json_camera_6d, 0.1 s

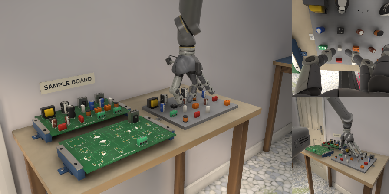R 154 8 998, 2 94 33, 79 -22 58, 28, tips 0 -27 176, 30 125 157, 0 24 178, -30 122 159. Base. Camera 404, -2 -94 -34
{"arm": {"position": [0.154, 0.008, 0.998], "rotation": [-0.619, -0.249, 0.745, 0.785, -0.221, 0.578], "gripper": 0.028, "thumb": [0.000, -0.027, 0.176], "index": [0.030, 0.125, 0.157], "middle": [0.000, 0.024, 0.178], "ring": [-0.030, 0.122, 0.159]}, "base": [0.000, 0.000, 0.000]}

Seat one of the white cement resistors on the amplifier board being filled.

{"arm": {"position": [0.154, 0.009, 0.998], "rotation": [-0.621, -0.255, 0.741, 0.783, -0.226, 0.579], "gripper": 0.028, "thumb": [0.000, -0.027, 0.176], "index": [0.030, 0.125, 0.157], "middle": [0.000, 0.024, 0.178], "ring": [-0.030, 0.125, 0.156]}, "base": [0.000, 0.000, 0.000]}
